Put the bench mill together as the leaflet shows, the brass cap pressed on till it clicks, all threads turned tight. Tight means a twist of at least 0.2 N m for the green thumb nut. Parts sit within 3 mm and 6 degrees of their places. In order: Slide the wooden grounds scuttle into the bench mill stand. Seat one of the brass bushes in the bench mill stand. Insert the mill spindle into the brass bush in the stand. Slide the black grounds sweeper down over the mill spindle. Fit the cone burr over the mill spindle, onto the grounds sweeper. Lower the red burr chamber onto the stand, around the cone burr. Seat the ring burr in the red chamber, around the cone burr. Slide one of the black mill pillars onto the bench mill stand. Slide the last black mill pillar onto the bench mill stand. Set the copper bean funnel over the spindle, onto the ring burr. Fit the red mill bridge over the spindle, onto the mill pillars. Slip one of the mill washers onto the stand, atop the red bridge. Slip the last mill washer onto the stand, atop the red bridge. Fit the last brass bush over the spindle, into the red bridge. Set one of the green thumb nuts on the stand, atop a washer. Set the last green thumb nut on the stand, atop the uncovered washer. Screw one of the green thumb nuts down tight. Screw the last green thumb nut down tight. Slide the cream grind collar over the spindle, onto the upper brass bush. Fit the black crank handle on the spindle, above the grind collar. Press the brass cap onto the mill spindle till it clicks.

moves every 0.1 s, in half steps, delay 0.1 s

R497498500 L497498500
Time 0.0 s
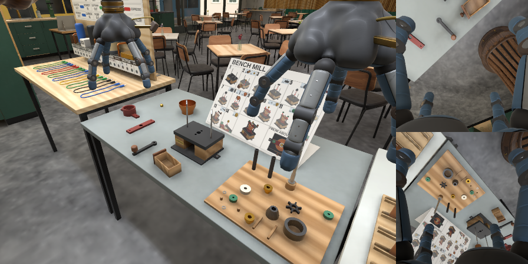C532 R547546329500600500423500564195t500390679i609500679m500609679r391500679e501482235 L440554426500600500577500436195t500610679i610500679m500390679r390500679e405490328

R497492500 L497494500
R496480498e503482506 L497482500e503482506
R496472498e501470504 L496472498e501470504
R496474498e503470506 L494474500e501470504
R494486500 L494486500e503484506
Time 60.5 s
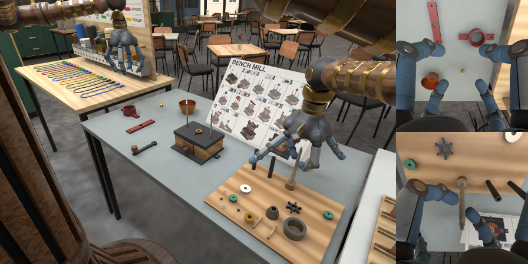C532 R577611387500600500492500600020t500481663i646500657m500520663r358500661e572514286 L413574520500600500400500494088t500554679i554500679m500446679r447500679e315516485

Rt500505500m500495500
Rt500505500m500494500
Rt500505500m500494500
Rt500505500m500494500
Rt500501499m500497498
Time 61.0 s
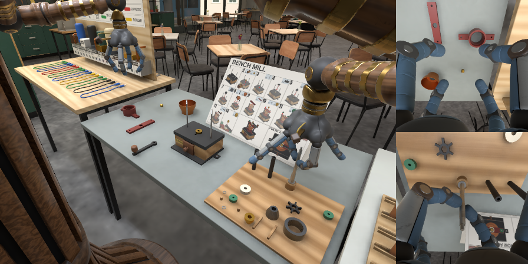C532 R577611387500600500492500600006t500488664i646500657m500513664r358500661e572514286 L413574520500600500400500494088t500554679i554500679m500446679r447500679e315516485

Rt500506494i497500503m500490491r499500499
Rt500511490i493500506m500482484r502500502
Rt500513488i491500508m500480482r506500505
Ri492500507r507500506
Rt500513490i492500506m500480484r508500506
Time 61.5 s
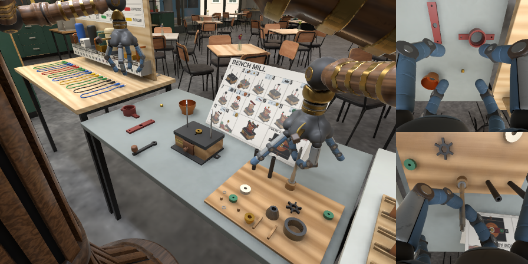C532 R577611387500600500492500600004t500489662i638500664m500512662r363500666e572514286 L413574520500600500400500494088t500554679i554500679m500446679r447500679e315516485

Ri492500506r506500504
Ri494500504r505500504
hold
R499482499r505500503
R499458499i497500502r503500502
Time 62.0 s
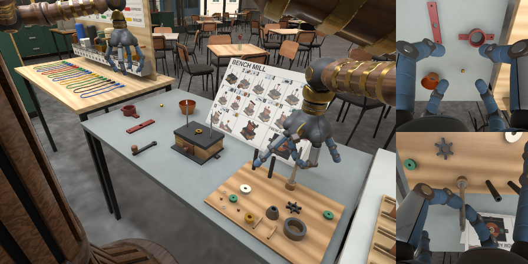C532 R577610387500600500492500600003t500489662i629500671m500512662r371500671e572513286 L413574520500600500400500494088t500554679i554500679m500446679r447500679e315516485

R497434505i496500503
R495416515r502500501e519458512
R488422540i499500500r501500500e525466540
R481444568i502500498e529482571
R471468588r502500501e527498594
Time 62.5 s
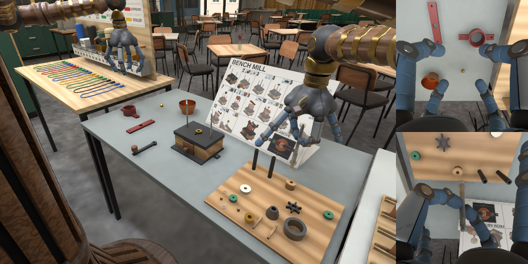C532 R575592395500600500492500600003t500489662i626500673m500512662r375500673e577505292 L412574519500600500400500494088t500554679i554500679m500446679r447500679e315516485

R466484594i497500501r505500502e523506600
R457492590500502500500i494500503e516512599
R443494580i493500504r504500502e511510593
R431492573i494500503r505500502e507508588
R423490564
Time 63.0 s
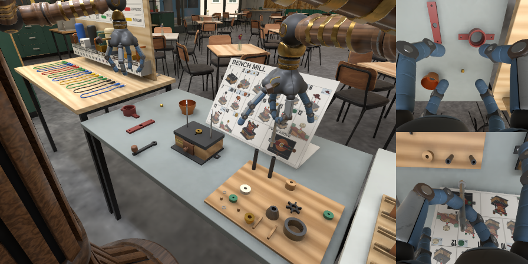C532 R562589419500600499493501600003t500489662i621500675m500512662r381500675e581507318 L413574520500600500400500495088t500554679i554500679m500446679r447500679e315516485

R418492558
R414492553i497500501r502500501
R412492549503502500500e492512577
R411494545e489510577
R408494542e484512578
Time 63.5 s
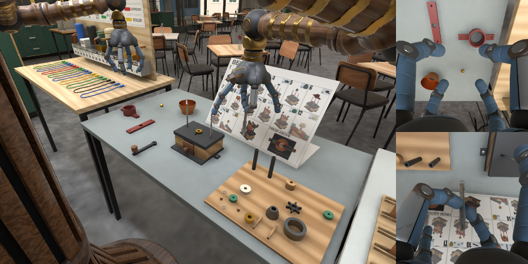C532 R538588435500600500494500600003t500489662i616500677m500512662r385500677e579511339 L412574520500600500400500494088t500554679i554500679m500446679r447500679e315516485

R406492539e479514581
R407492537e476514581
R409492539500502500500e473512583
R409492539e468512585
R410494538e466510582
